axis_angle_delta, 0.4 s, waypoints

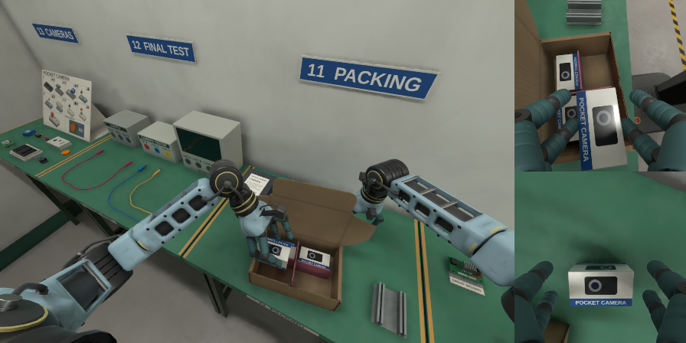R 617 -137 71, 17 4 -99, 21 -98 0, 98, tips 19 -57 131, 19 57 131, -19 57 131, -19 -57 131. L 399 63 149, -8 -58 -81, -99 14 0, 60, tips 19 38 131, 19 -38 131, -19 -31 132, -19 30 132. Base. Camera 134 26 635, 70 24 -67, 32 -95 0

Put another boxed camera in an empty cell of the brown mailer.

right position: 0.0 0.1 0.0; gripper: 9.8; thumb: 0.0 0.0 0.0; index: 0.0 0.0 0.0; middle: 0.0 0.0 0.0; ring: 0.0 0.0 0.0
left position: -0.1 -0.9 -0.5; rotation: -0.99 -0.10 0.08 0.5; gripper: 6.0; thumb: 0.0 -0.1 0.0; index: 0.0 0.0 0.0; middle: 0.0 0.9 -0.1; ring: 0.0 -0.9 -0.1
base: 0.0 0.0 0.0
